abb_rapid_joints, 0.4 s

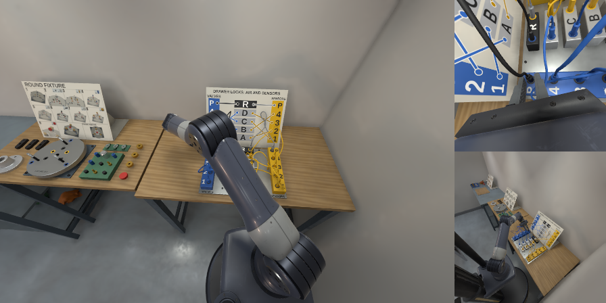R joints -43 62 52 -36 90 127, 537 270 67, 17 -65 -74, -97 -25 -1, 20. Torso joints 502. Base. Camera 17 160 662, 63 4 -78, 6 -100 0
MoveAbsJ [-43.4,61.9,51.7,-36.3,90.0,127.0], vmax, fine, tool0;
g_MoveTo 19.7;
Set_torso [502.3];
Set_base [0.0,0.0,0.0];

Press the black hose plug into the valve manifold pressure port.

MoveAbsJ [-44.6,60.5,48.5,-36.0,94.3,124.8], vmax, fine, tool0;
g_MoveTo 19.8;
Set_base [0.1,-0.1,0.0];
